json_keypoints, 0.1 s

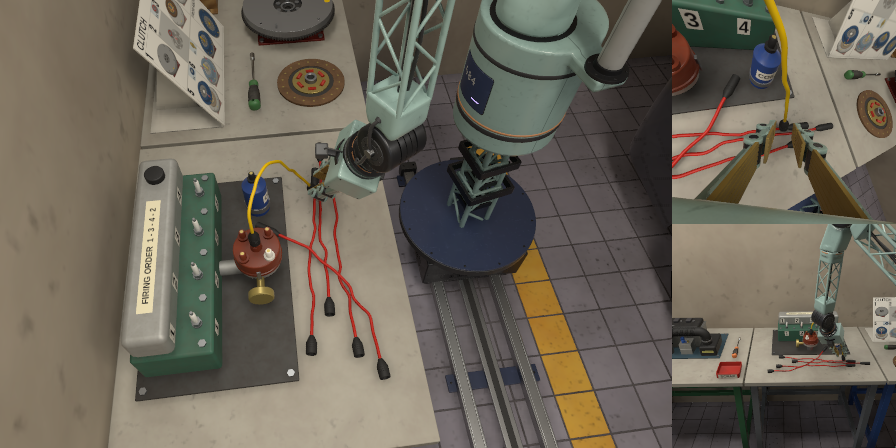R 603 156 80, 22 -49 -85, -56 -77 30, 33. Base. Camera 809 826 991, -19 -51 -84, -94 34 0
{"arm": {"points": [577.3, 214.3, 181.9, 618.3, 176.1, 72.6, 588.6, 135.5, 88.3]}, "base": [0.0, 0.0, 0.000]}

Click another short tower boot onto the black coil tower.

{"arm": {"points": [579.2, 210.5, 175.9, 620.1, 172.3, 66.6, 590.4, 131.7, 82.4]}, "base": [0.0, 0.1, 0.000]}
